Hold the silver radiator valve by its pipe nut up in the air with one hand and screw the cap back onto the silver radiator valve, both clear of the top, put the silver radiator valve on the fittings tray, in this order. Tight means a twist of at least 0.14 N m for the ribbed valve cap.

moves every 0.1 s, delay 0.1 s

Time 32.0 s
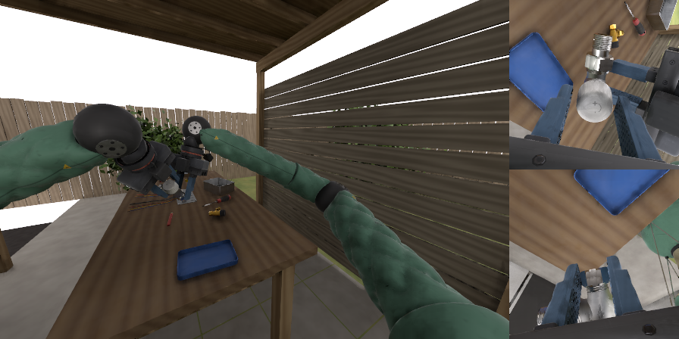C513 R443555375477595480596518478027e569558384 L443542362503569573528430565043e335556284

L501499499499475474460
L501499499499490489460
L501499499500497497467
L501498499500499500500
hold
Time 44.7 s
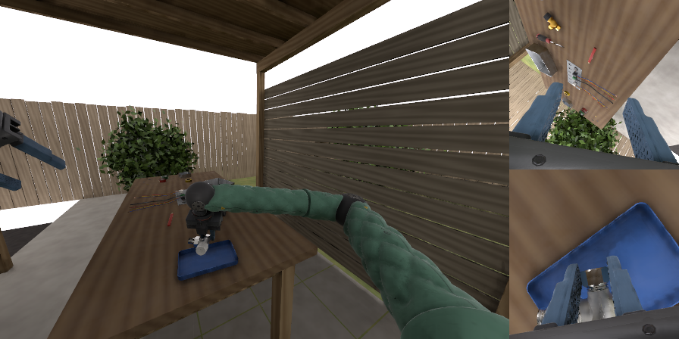C513 R458603392496591541600505499027e584568383 L401524327504568573419545462062e313541214

R503516501502500500500
R501508499
hold
hold
hold
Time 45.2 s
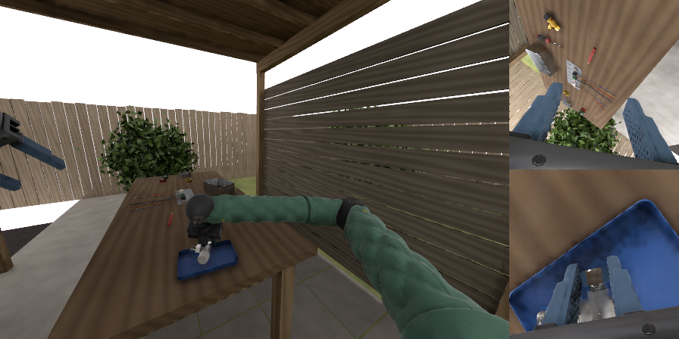C513 R458610393496590544600505499027e585572383 L401524326504568573419545462062e313541214

hold
hold
hold
L502498500
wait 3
R504502501
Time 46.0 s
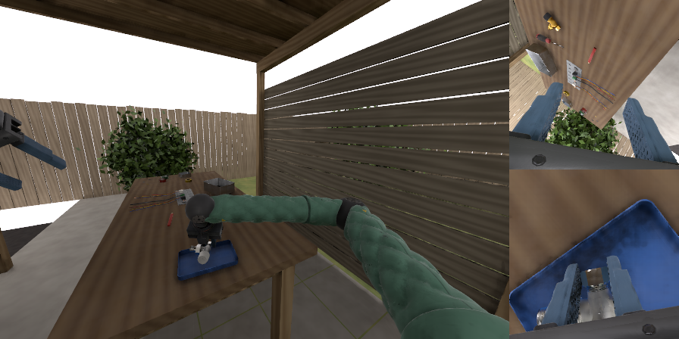C513 R458610393496590543600505499027e585572383 L401524327504568573419545462062e313541214

R506507503
R506510504e503506499
R504510503e501504500
R502508501 Le500501502
R502506499e499505500
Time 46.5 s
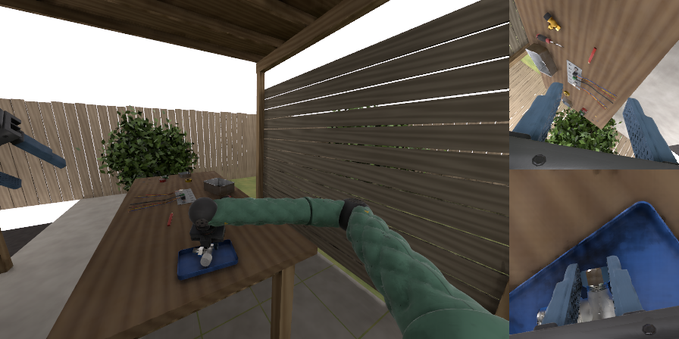C513 R460613394496590544600505499027e587571383 L401523327504568573419545462062e312539214

R501500499e498506500
Re497509500
hold
hold
hold
